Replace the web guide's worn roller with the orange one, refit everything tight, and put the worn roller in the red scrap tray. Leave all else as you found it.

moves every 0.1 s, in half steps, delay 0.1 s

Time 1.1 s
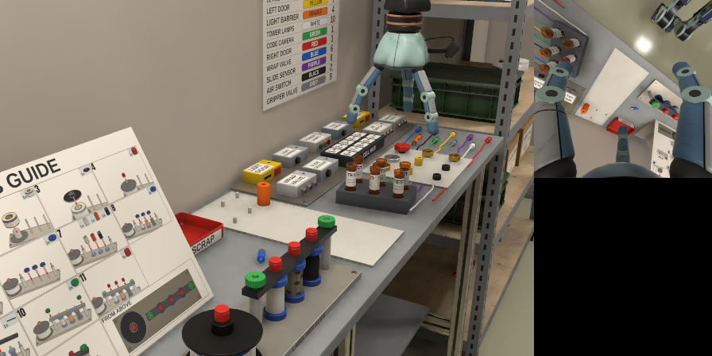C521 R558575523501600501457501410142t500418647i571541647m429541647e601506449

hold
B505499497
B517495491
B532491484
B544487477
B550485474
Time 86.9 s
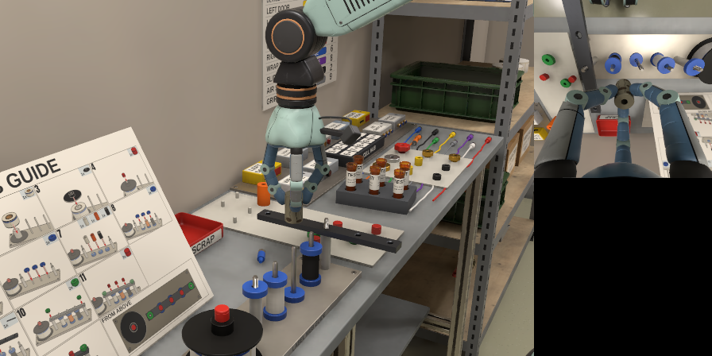C521 R511596480500600500413500451022t500483646i517509647m483510646e584498447

R506500621i477490486m522488487
R504502619502498501500
R504506621
R504510621502500501500
R504518619
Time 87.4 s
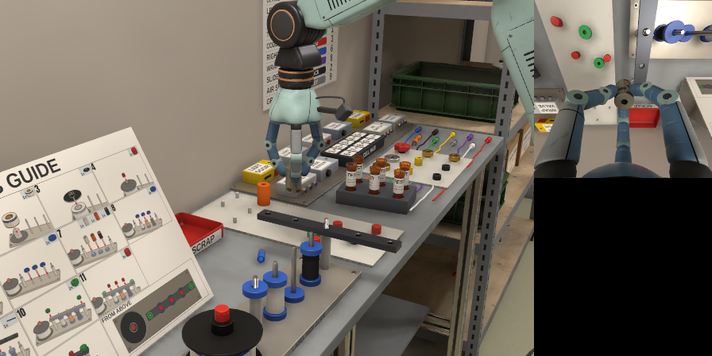C521 R512596513500600499413500450022t500483646i517509646m484510646e575504459

R505526617
R506540613
R504554604
R503574585
R502586563i476491487
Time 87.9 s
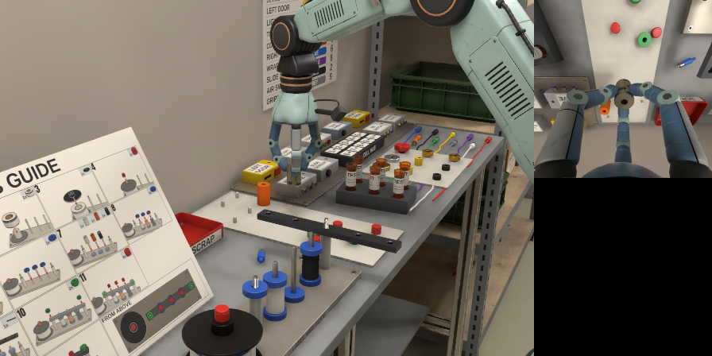C521 R513607543501600499413500450022t500483646i517509646m483510646e566517478

R501580537
R500568516
R501548504
R500532500
R500516500
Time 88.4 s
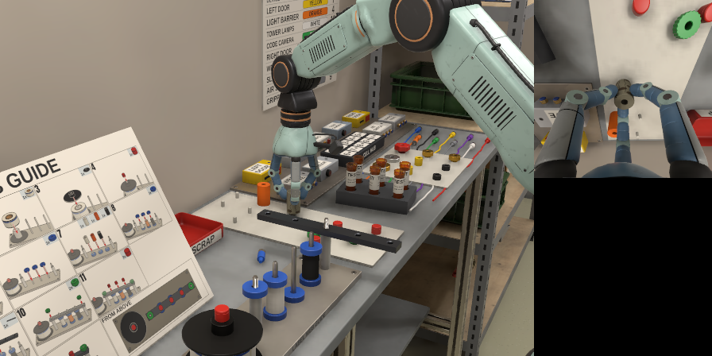C521 R513625550500600500413500450022t500483646i517510646m483510646e561527488

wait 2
Rt500511495i482492491m518492491
Rt500504498i494497497m506497497
Rt500499500i501500500m499500500
Rt500497500i502501500m497501500
Rt500495500i504502500m496502500
Rt500490500i507505500m493504500
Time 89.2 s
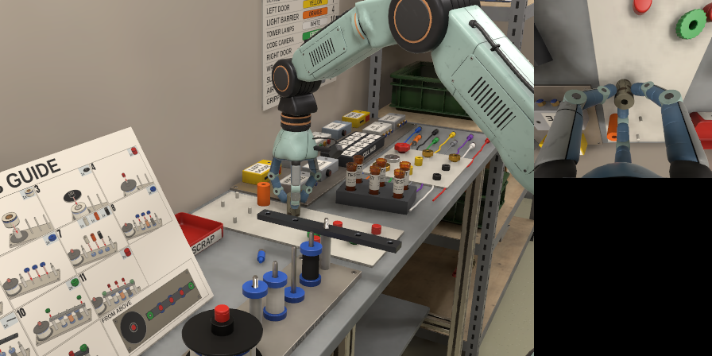C521 R513626550500600500413500450027t500480646i519511647m481511647e561527488

Rt500492500
Ri503502500m497502500
R500498500
R500486500
R498470499
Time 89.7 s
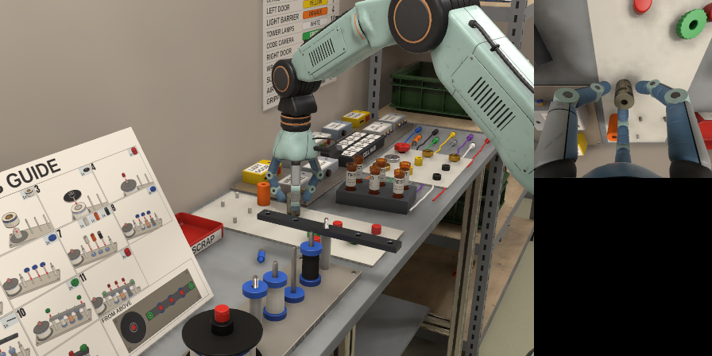C521 R513625550500600500413500450041t500471646i525515647m475514647e561527488

R498450501
R495432503
R486416513
R470410527
R448446548
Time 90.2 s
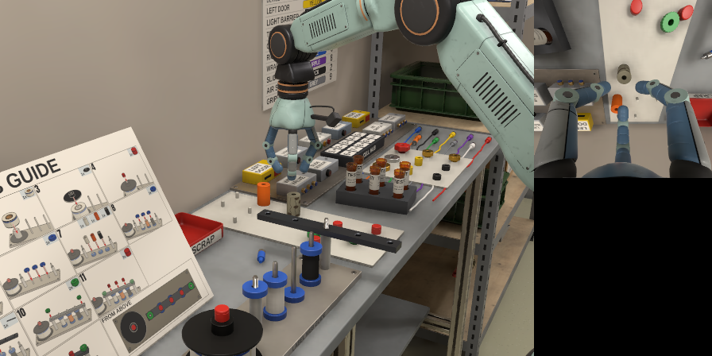C521 R510605553500600500413500451041t500471646i525515647m475514647e562526487

R432492561
R444540549
R465564530
R484560512
R493544504
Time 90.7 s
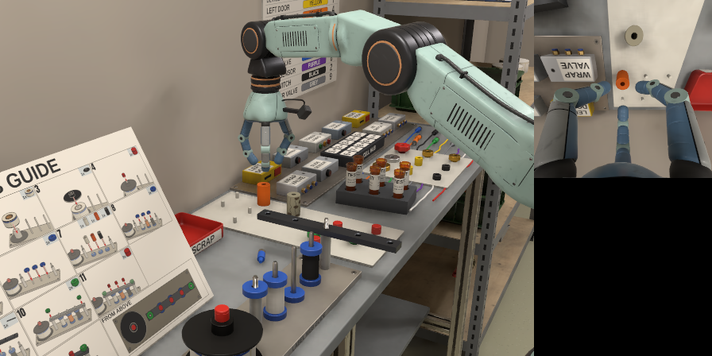C521 R498612564501600500413501451041t500471646i525515647m475514647e554545497

R498524501
hold
hold
hold
R499510502
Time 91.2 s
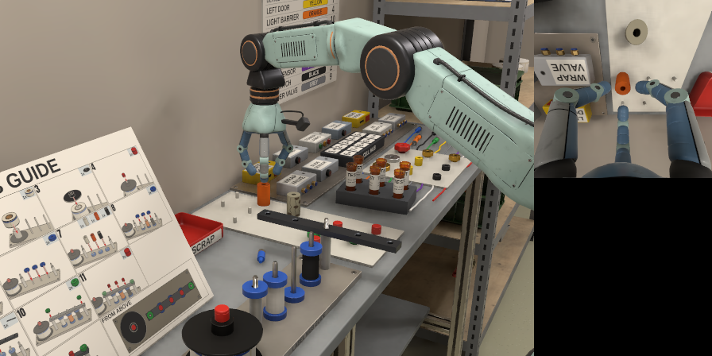C521 R498616564500600500413500451041t500471646i525515647m475514647e553547498

R498522501
R498532501
R498536501
R500532500
R500522500
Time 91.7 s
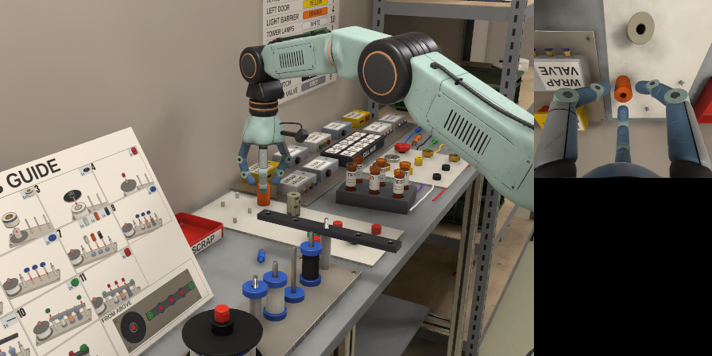C521 R497623564501600500413500451041t500471646i525515647m475514647e552549499

R500510500
R500504500
hold
Rt500504500i496497500m504497500
hold
Rt500504500i496497500m505497500
